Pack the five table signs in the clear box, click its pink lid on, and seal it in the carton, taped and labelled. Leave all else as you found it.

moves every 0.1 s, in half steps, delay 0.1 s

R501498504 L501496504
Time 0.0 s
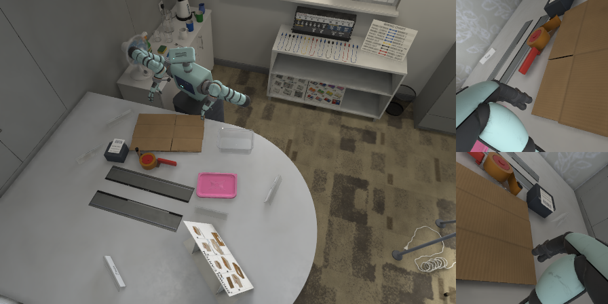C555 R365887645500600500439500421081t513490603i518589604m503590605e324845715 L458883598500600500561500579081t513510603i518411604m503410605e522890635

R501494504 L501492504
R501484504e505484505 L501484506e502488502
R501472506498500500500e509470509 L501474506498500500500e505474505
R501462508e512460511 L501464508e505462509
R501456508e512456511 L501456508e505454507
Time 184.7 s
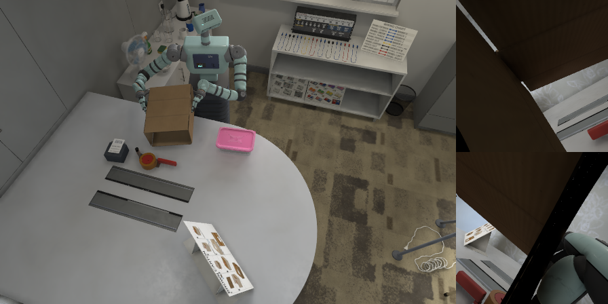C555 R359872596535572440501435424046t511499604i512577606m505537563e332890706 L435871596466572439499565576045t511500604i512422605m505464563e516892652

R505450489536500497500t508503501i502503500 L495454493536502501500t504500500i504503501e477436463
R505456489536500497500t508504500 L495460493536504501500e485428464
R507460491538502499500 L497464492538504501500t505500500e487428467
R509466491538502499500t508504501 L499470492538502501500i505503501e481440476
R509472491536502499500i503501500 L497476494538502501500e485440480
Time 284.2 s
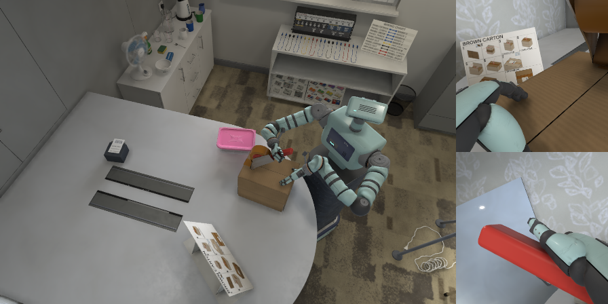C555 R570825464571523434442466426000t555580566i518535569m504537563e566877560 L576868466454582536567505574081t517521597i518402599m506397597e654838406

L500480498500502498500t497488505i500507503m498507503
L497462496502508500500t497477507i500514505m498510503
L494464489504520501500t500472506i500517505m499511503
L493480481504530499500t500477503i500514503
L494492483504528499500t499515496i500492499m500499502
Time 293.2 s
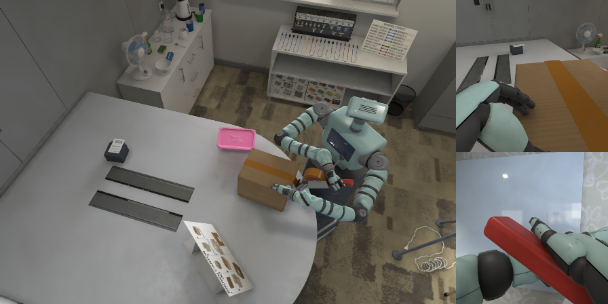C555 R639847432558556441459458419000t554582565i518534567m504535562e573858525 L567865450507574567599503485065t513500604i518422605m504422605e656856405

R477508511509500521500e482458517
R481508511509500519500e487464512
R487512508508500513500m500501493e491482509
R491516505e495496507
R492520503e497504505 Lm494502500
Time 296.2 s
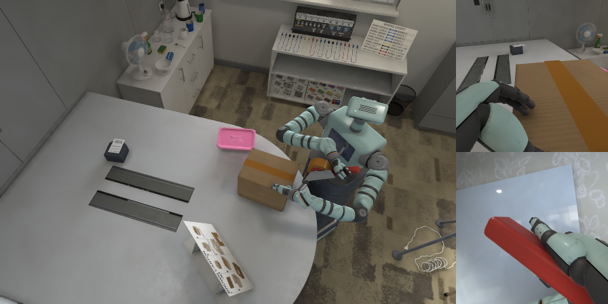C555 R640817432566542438452460422000t554582565i518534567m504534561e574844522 L567865450507574567599504485065t513500604i518422605m503422605e656856405

R489494506500500502500 L501498504t500492500i500508500m499507500
R475490511500500500500 L503476504t500493500i500506500m500511500
R451482525499500496500e471504540 L506462503t500494500i500506500
R425474539497500492500e462508560 L512464502t500495500i500505500
R413468546497500490500e458504574 L514468502t500497500i500502500m500501500
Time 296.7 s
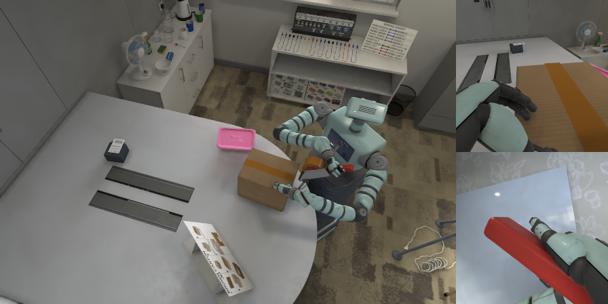C555 R631815434568538437450460423000t554582565i518534567m504534561e571845526 L568861449509574566599501485049t513492604i517429605m503432605e655853405

R412466548494500489500e464502574 L514468500t500490500i500506500m500503500
R413470542494500487500e469504571 L516468500496500501500t500498500i500502500m500501500
R415476532496500486500e476508562 L516468496494502501500i500501500
R420474521494500487500e486508544 L517460490488502504500m500499500
R427482512492502485500e490514534 L520458487483502506500
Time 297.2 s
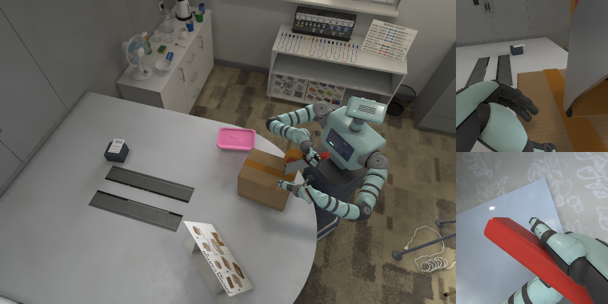C555 R604806445573521435444463426000t554582565i518534566m504534561e562848546 L572851448509578562599501485042t513488604i517434605m503433605e658845403

R434486503491502481500e495516521 L522450485477502507500
R441492496491504479500e499526508 L526446484473504508500
R444490491489504479500e503526495 L528440484469504510500
R446492487489504479500e505526493 L528440482467504513500
R447494485489504479500e507524489 L526440482465506513500
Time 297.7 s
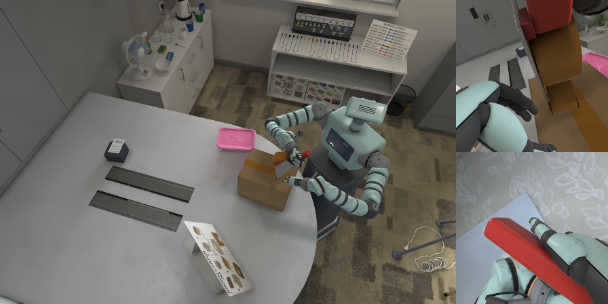C555 R587804443573500432435468431000t554582565i518534566m504534561e562854549 L578839442503591542598505482042t513488604i517433605m503433605e661835402

R447494485489506477500e508522485 L526438482465506511500
R446494485489506477500e508520485 L528440482465504511500
R447492485489504477500e509516481 L528440482465504511500
R449494485491504479500e511514476 L524442487465504511500
R452492486491506479500e511512478 L523442491465504511500
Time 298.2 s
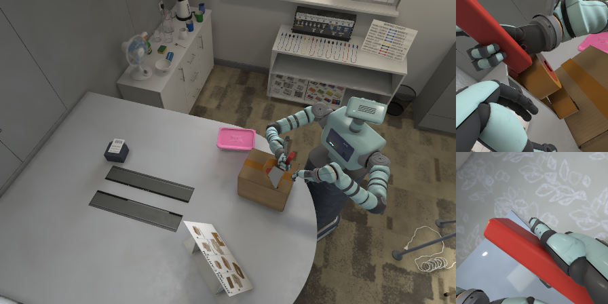C555 R569802438567474431426478437000t554582565i518534566m504534561e565861543 L585821435493600507596509474042t513488604i517433605m503433605e666820403

R460492489491504481500e511510478 L516448500465504511500
R466494490494504487500e513510476 L509450509465504513500
R475494493495504491500e511508480 L501454522467504513500
R484494498497502492500e508504485 L493458535467504511500
R490494499e507502489 L486462546465504511500
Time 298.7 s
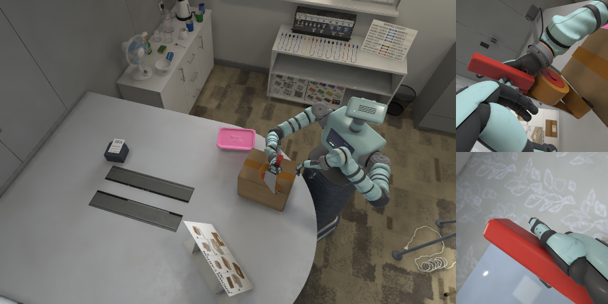C555 R560801434561460431422484440000t554581565i518534566m504534561e568864537 L585808437482595475594510467042t513488604i517433605m503433605e665811408

R492494503e505502493 L481462555465504513500
R497494505e505502491 L478464558465504513500
R498494502e503498494 L478464558465506513500
R500494500500502500500e501496496 L479466555465506513500
R500494500e503500494 L479466555465504513500
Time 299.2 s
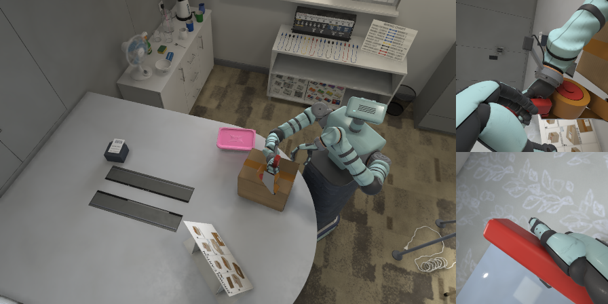C555 R558801434560459431421485440000t554581565i518534566m504534561e569864536 L579799449471581449592508461042t513488604i517433605m503433605e658804417

R500494500m501501493e505502493 L479466555465504513500
R500494502e503500495 L479466553465504513500
R500494502e503498494 L479466555465504513500
R498494500e503498495 L479468555465506513500
R498494500e503498495 L479468553467506513500
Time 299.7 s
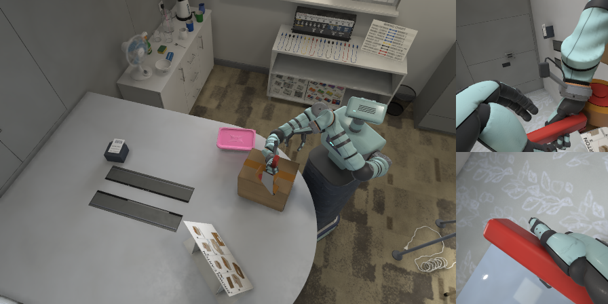C555 R556800434560459431421485441000t554581565i518534566m504534561e569864534 L571789464460553425589504455042t513488604i517433605m503433605e648796434

R500494500e503498494 L478468549467504513500
R502494500i501499494e503498495 L475476528471504510500
R502496500e501496496 L471490496479504507500
Re502498498 L464504458487502506500
L458516429
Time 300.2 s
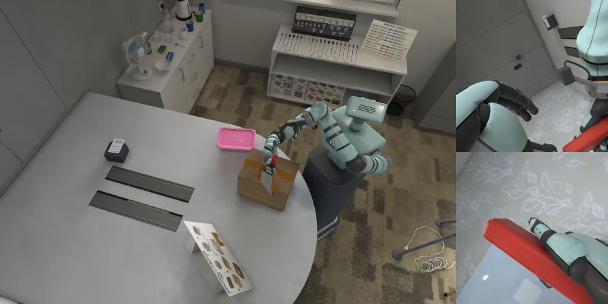C555 R555800434560459431421485441000t555581565i518533566m504534561e570864533 L561784467454532417588499452042t513488604i517433605m503433605e643798440

L472514439
L492506473
hold
hold
hold
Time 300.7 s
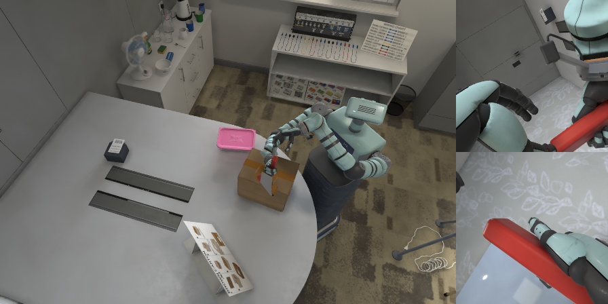C555 R555800433560459431421485441000t555581565i518533566m504534561e570864533 L557787459454531417587500451042t513488604i517433605m503433605e643801436

L505496503
R502496502
R502496502 L502498500
L502498502
hold
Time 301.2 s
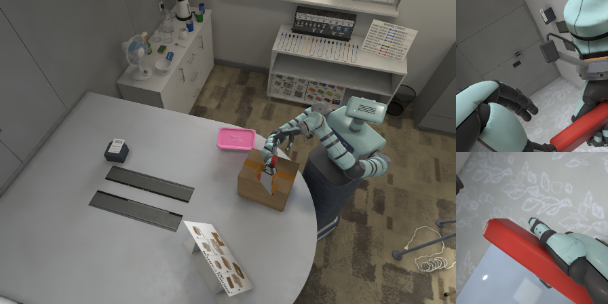C555 R555801434560459431421485441000t555581565i518533566m504534561e570864534 L557787459454531417587500452042t513488604i517433605m503433605e643801436

hold
hold
B504500500
B513500500
B520500500
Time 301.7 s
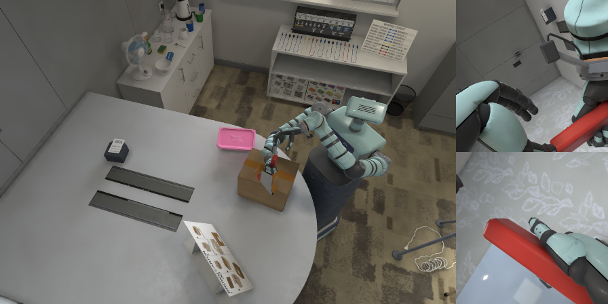C555 R554800434560459431421484441000t555581565i518533566m504534561e568864532 L557786459454531417587500451042t513488604i517433605m503433605e640801435

B519500500
hold
hold
hold
hold
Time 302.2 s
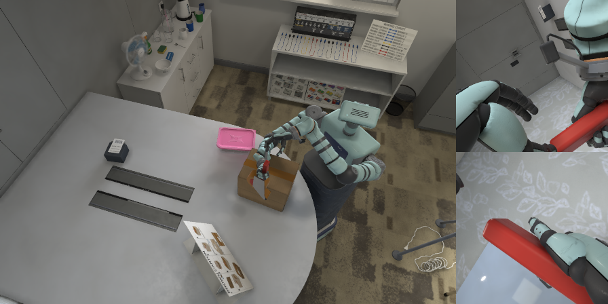C555 R547801429560459431421485441000t555581565i518533566m504534561e563864530 L549787454454531417587500451042t513488604i517433605m503433605e637801432

hold
R498498498502500500500
hold
hold
hold
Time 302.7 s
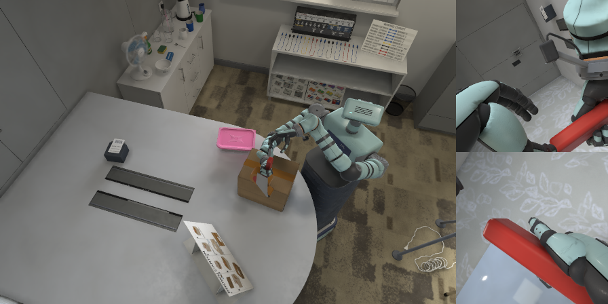C555 R548801430559459431421485441000t555581565i518533566m504534561e564865529 L550787455454531417587500452042t513488604i517433605m503433605e636801433

hold
R515490508 L502500486501500504500t500499500
L487508463501502506500t500495500i500503500m500502500
L480508456t500498500i500502500
L478506457t500496500i500503500
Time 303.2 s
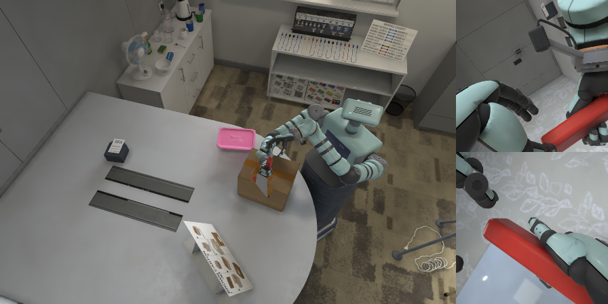C555 R549800431560459431421485441000t555581565i518533566m504534561e563864530 L548788450453530417587502451039t513486604i517435605m503434605e636803430

L479502463t500501500i501500500
L482500472i500499500
L494496487500500502500i500499500
hold
hold
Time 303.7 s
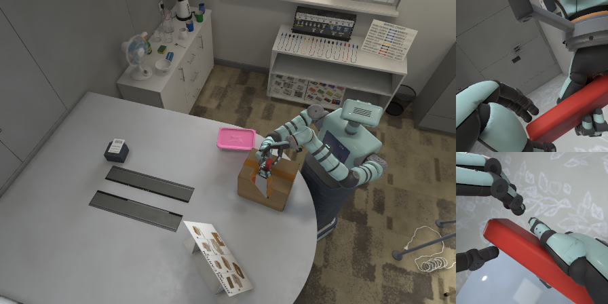C555 R548801430559459431421485441000t555581565i518533566m504534561e564864530 L542789442452531418587503451039t513486604i518435605m503435605e636806427

Lt500497500i500502500m500503500
Lt500495500i500505500m500505500
Lm500505500
Lt500496500i500504500m500505500
Lt500496500i500504500m500505500
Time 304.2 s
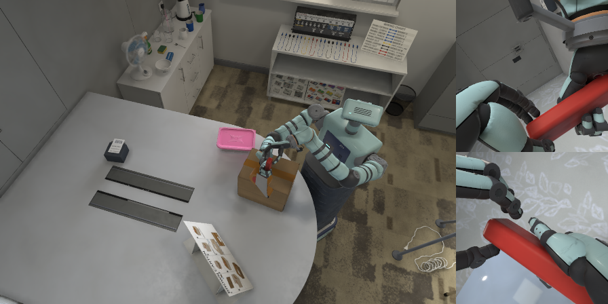C555 R548800430559459431421485441000t555581565i518533566m504534561e564864530 L543789442452531418587503451029t513482604i518440605m503440605e636806427

Lt500496500i500504500m500505500
Lt500496500i500504500m500505500
Lt500498500i500504500m500505500
Lt500501500i500504500m500505500
Li500505500m500500499
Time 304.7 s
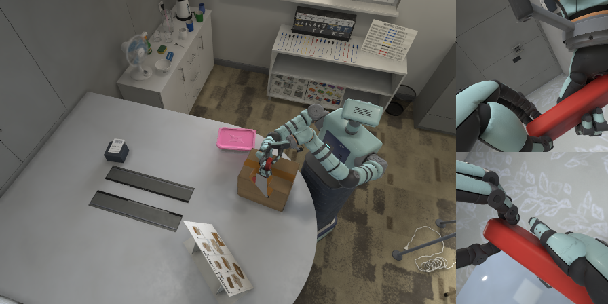C555 R548800430560459431421485441000t555581565i518533566m504534561e564864530 L543789442452531418587503451020t513480605i518446605m503447606e636806427

Li500505500m500499500
Li500503500
Lt501487497i500506498m500505499
Lt502475492i499513494m500509496
Lt503468487i499519491m500511495
Lt503470488
